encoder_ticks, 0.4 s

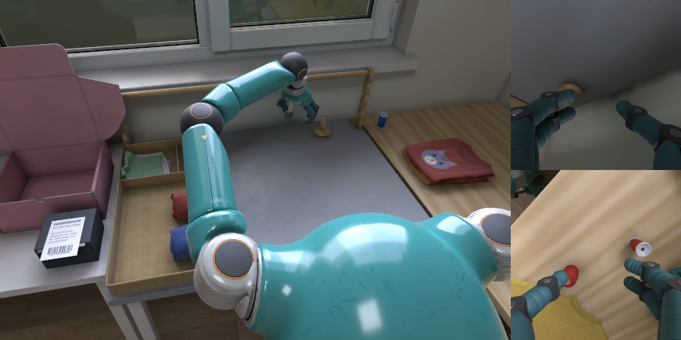R joints -52 58 110 130 116 -109 44, 164 -499 140, 0 -3 -100, 79 -62 2, 65, tips 0 -42 145, 12 41 147, -12 41 146. L joints 138 37 -81 69 -90 71 118, 677 -68 129, 41 -25 -88, 59 81 5, 47, tips 0 33 145, 12 -31 146, -12 -32 146. Torso joints 264. Base. Camera -226 253 721, 74 -15 -65, -20 -98 0
1457,2704,3302,3529,3366,813,2554,65,0,-42,145,12,41,147,-12,41,146,3618,2467,1130,2831,1019,2858,3386,47,0,33,145,12,-31,146,-12,-32,146,264,0,0,2048

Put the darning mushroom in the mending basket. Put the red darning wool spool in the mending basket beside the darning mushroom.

1442,2555,3266,3529,3345,811,2453,66,0,-42,145,12,41,147,-12,41,146,3589,2388,1155,2734,1010,2764,3305,47,0,33,145,12,-31,146,-12,-31,146,264,0,0,2048
